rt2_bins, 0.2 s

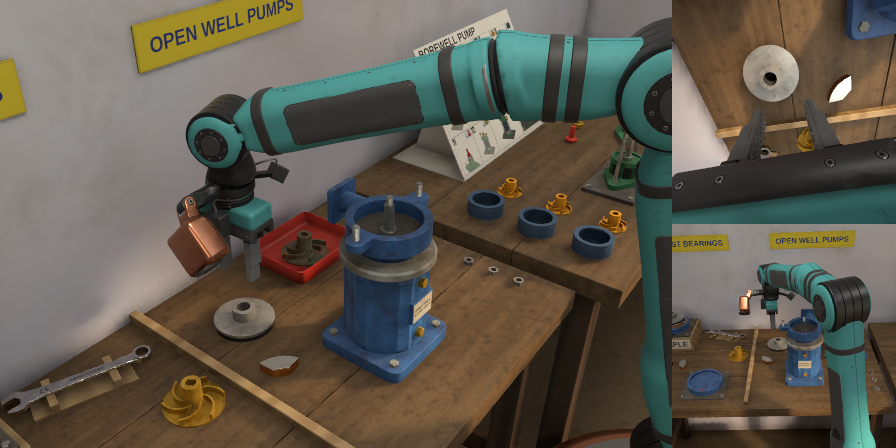R 744 -1 872, 0 -1 -100, -95 32 0, 45. Camera 348 779 1480, 25 -81 -53, -96 -29 -1

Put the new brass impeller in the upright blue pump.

0 131 169 121 127 127 124 150
